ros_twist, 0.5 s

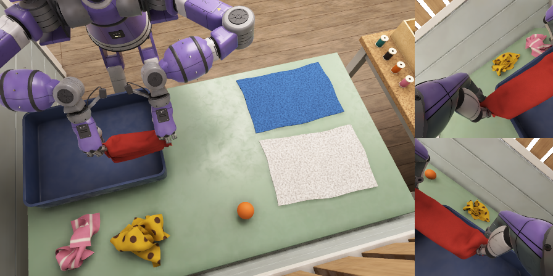R 495 -111 177, 0 0 -100, 100 0 0, 0, tips 16 37 126, 21 50 126, 7 48 126, -13 47 121. L 502 95 177, 0 0 -100, -100 1 0, 0, tips 16 -37 125, 22 -51 126, 5 -51 126, -12 -47 121. Base. Camera 877 141 1040, -36 10 -93, 25 97 1

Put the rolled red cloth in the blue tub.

right_twist: {linear: {x: 0.000, y: 0.000, z: 0.000}, angular: {x: 0.00, y: 0.00, z: 0.00}}
right_gripper: {position: 0.000}
right_thumb: {thumb_x: 0.000, thumb_y: 0.000, thumb_z: 0.000}
right_index: {index_x: 0.000, index_y: 0.000, index_z: 0.000}
right_middle: {middle_x: 0.000, middle_y: 0.000, middle_z: 0.000}
right_ring: {ring_x: 0.000, ring_y: 0.000, ring_z: 0.000}
left_twist: {linear: {x: 0.000, y: 0.000, z: 0.000}, angular: {x: 0.00, y: 0.00, z: 0.00}}
left_gripper: {position: 0.000}
left_thumb: {thumb_x: 0.000, thumb_y: 0.000, thumb_z: 0.000}
left_index: {index_x: 0.000, index_y: 0.000, index_z: 0.000}
left_middle: {middle_x: 0.000, middle_y: 0.000, middle_z: 0.000}
left_ring: {ring_x: 0.000, ring_y: 0.000, ring_z: 0.000}
cmd_vel: {linear: {x: 0.000, y: -0.014}, angular: {z: 0.000}}
